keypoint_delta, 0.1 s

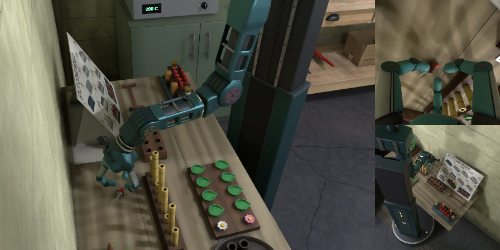R -147 890 774, 0 100 -1, 96 0 28, 33, tips 0 -27 136, 21 12 136, -20 12 137. Base. Camera 1741, 4 64 77, 100 -6 0

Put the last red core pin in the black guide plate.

R500500501496500498505500501t500502500i501500500m500500500 B500500500
